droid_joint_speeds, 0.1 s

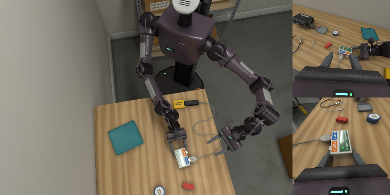R joints 56 -17 -57 54 -27 -41 -130, 615 302 836, 55 57 -61, 72 -69 0, 65. L joints 38 75 0 88 -82 10 -115, 558 439 1030, 67 -42 -61, -53 -85 0, 54. Torso joints 591. Camera 831 316 2046, -30 -27 -91, -53 85 -7

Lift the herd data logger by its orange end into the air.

[0.08, 0.05, 0.21, 0.21, -0.27, -0.20, 0.09, 0.50, 0.55, -0.02, -0.73, 0.07, 0.18, 0.08, 0.11, 0.51, 0.002]
